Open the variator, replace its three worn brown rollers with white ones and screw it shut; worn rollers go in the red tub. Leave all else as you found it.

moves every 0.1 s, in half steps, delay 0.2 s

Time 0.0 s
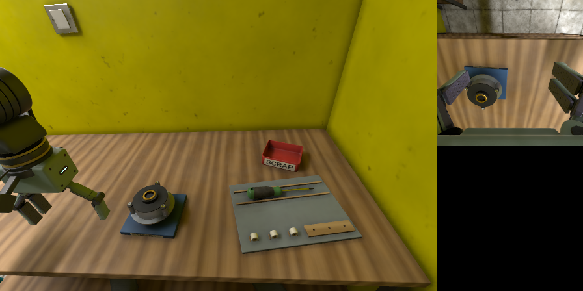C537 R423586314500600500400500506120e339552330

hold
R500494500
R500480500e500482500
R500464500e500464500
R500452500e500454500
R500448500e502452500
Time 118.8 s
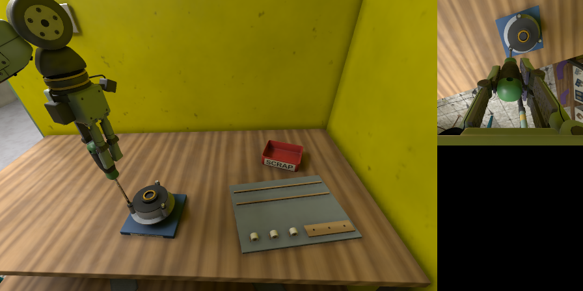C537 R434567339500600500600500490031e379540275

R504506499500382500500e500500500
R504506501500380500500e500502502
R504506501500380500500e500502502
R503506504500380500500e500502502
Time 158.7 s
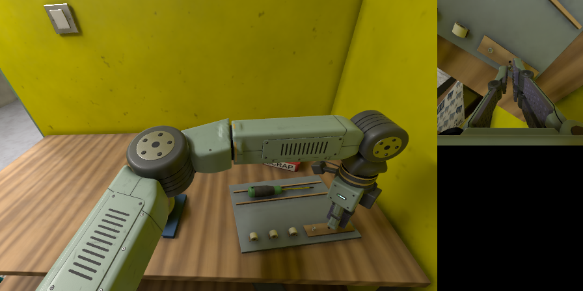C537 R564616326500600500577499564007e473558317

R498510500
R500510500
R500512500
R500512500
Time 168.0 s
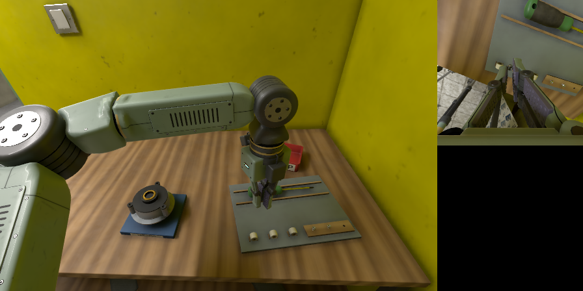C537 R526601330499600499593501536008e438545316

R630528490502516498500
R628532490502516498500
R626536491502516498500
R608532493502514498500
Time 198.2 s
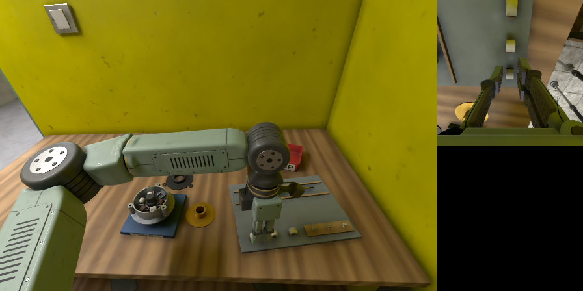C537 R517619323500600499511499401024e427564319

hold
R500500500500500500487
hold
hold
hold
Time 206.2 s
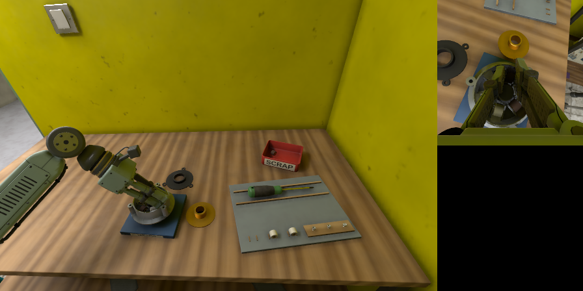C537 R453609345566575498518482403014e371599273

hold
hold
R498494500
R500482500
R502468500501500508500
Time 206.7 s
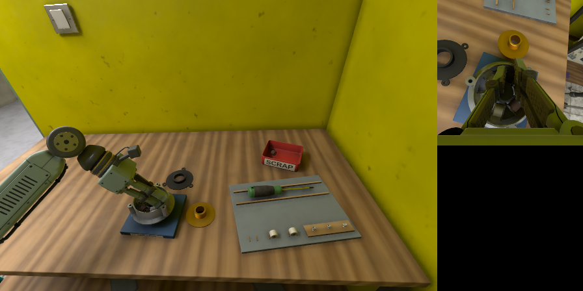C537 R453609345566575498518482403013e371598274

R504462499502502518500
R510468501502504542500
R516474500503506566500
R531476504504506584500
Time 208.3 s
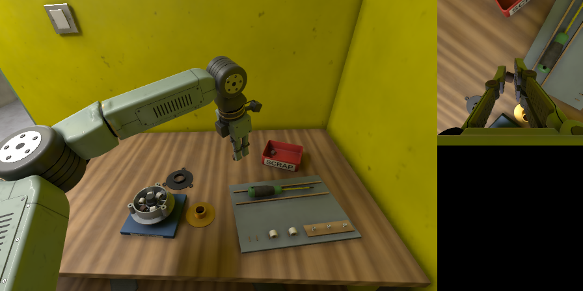C537 R519597379515595526558512419013e430554318

R619520570513478480500
R615522569511478480500
R614524567511480480500
R599526559510482484500
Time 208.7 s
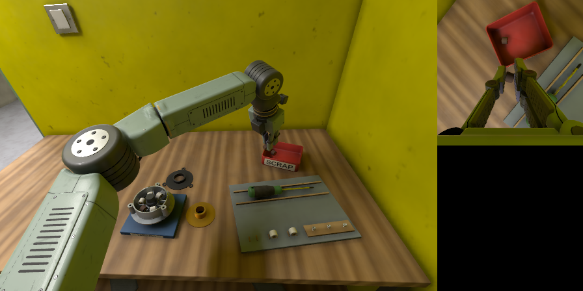C537 R544601393522591536571510431013e453558321

R579526548510486486500
R542528527507492491500
R514532512
R501524506
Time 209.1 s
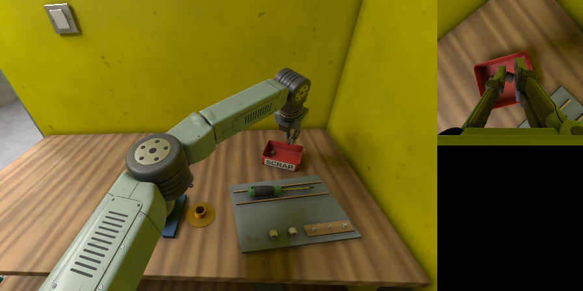C537 R558605401525587542578508437013e472563319

hold
hold
R498500500
hold
hold
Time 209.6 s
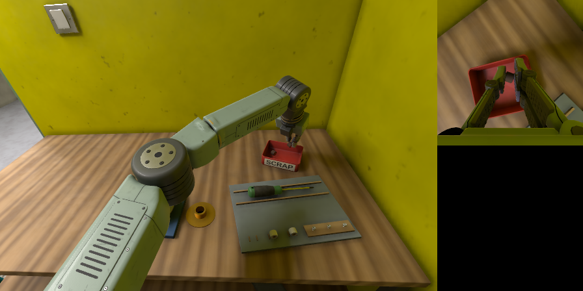C537 R558608401526587543578507437013e472565319

R500518500
R500536500
R500546500
R498546500
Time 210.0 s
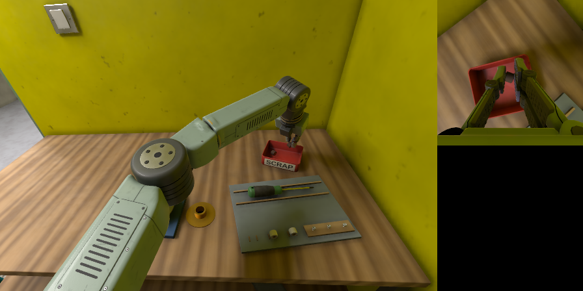C537 R558610401526587542578507437013e472566320

R500536500
R500522500
R500510500
R500504500
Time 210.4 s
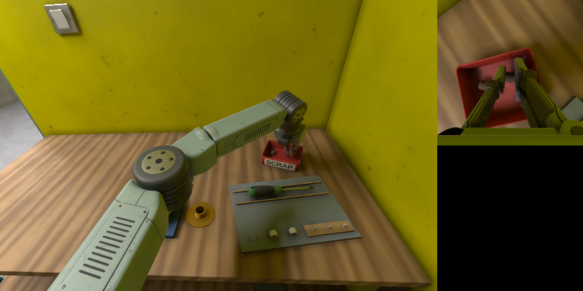C537 R558619402526587542578507437013e471570320

hold
hold
R500500500500500500511
hold
hold
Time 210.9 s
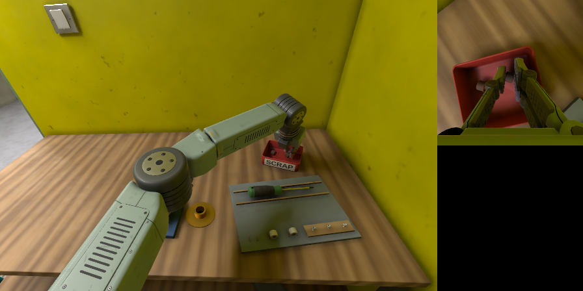C537 R558620401526587543578507437013e470570320

hold
hold
hold
hold
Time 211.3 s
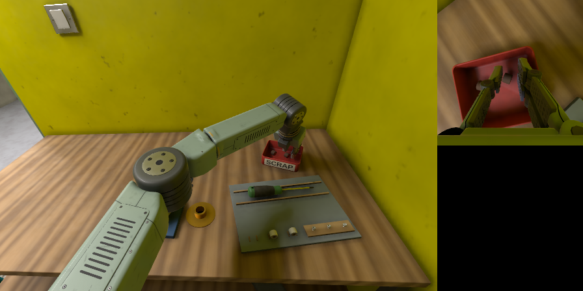C537 R558620401526587543578507437024e470570320

hold
hold
R500480500
R499460496
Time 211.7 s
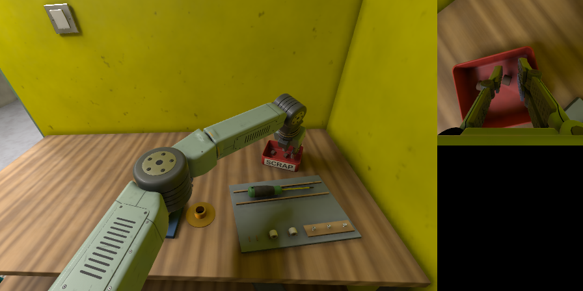C537 R558619401526587542578507437025e470570320

R493448479499504504500
R484450456495512509500
R472464425492520515500
R462478398489528522500
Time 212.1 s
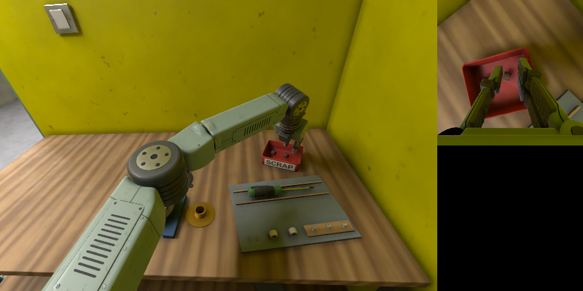C537 R557610397525588540575509434024e467564320

R455488381485532524500
R455492379485532524500e448482501
R455496381485532524500
R455498377483536523500
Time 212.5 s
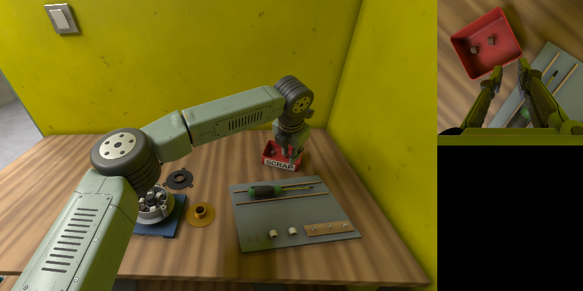C537 R548606373518594529557514419024e454559321

R454498375481536521500
R454500375480536519500
R455506381480534519500
R458508385480532517500
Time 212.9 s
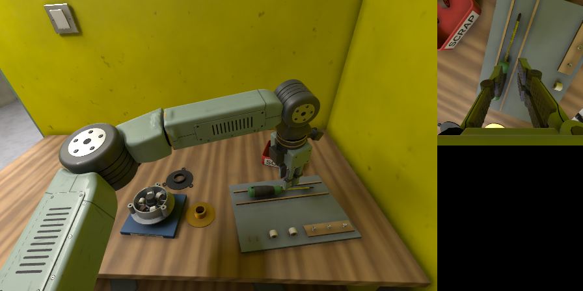C537 R538606347509599514532511406024e444556320

R464510400482528513500
R471514423485522510500
R484520456491514507500
R496524482494506503500
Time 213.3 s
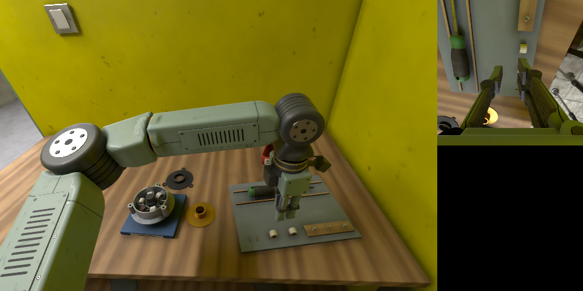C537 R530608326501600502511502401024e439556320

R500516498
R500506500
hold
hold
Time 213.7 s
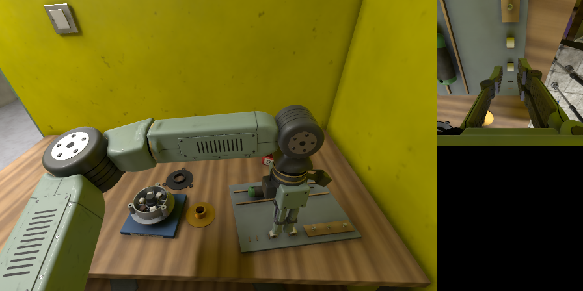C537 R529611324500600500509500400024e439557320

R502516500
R502530500
R502534498
R502528498
R502522500
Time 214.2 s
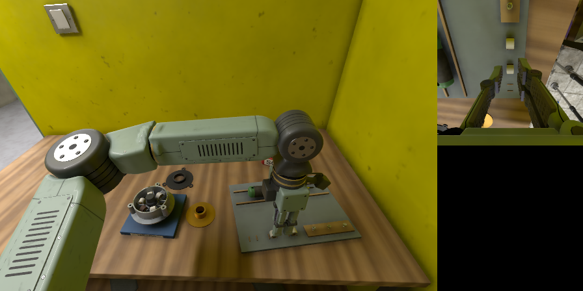C537 R530615324500600500509500400024e439560321

R500518500
R500510500
hold
hold
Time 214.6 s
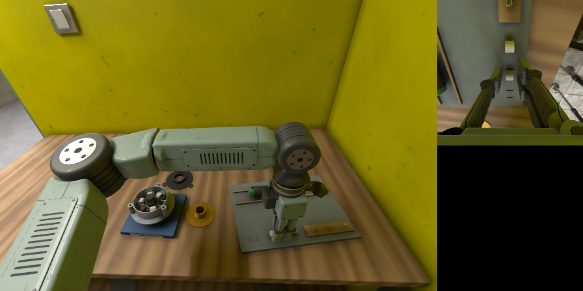C537 R530620324500600500509500400024e439562321

R500500500500500500486
hold
hold
hold
hold
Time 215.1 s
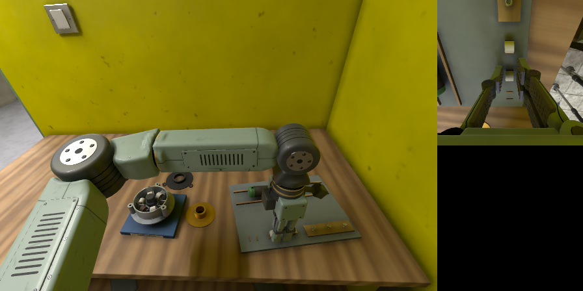C537 R530620324500600500509500400015e439562321

hold
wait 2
R500480500
R496460503
R475446508
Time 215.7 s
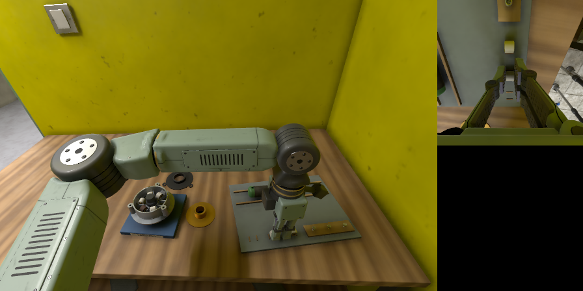C537 R530618324500600500509500400013e439561321

R449442513500502500500
R420444521500504500500e431486483
R399450528500506502500
R387458532498506502500
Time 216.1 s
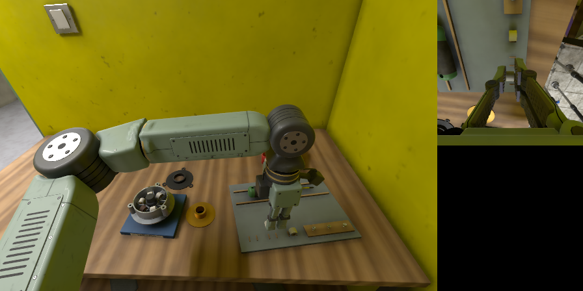C537 R523608326501600500508500400013e430556318

R387466532498506502500
R385474532498506502500e409494458
R383480532500506502500e410478446
R379486533500506500500e413484441
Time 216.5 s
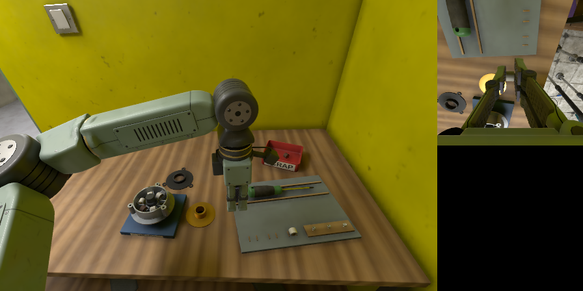C537 R498599333500600500503500400013e409555311

R379492533500506500500
R381502533500506500500e427496439
R387510532499506496500e430496435
R414514522499504466500e415552429
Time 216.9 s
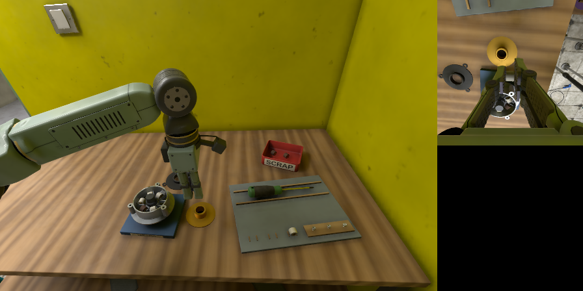C537 R473596340501600500499500400013e391553298

R447518511497502436500
R471516506498500428500
R484512502497500438500
R492512501498500456500
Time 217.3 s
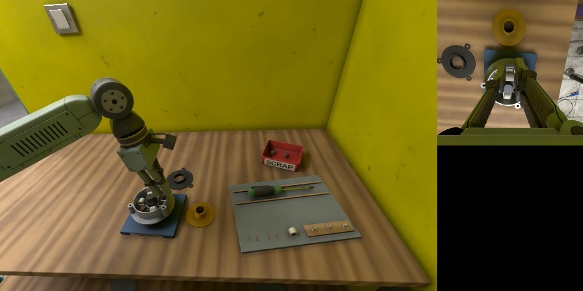C537 R456600344538592498496500400013e374572282

R496514501498500472500
R498510500
R500504500500500498500
hold
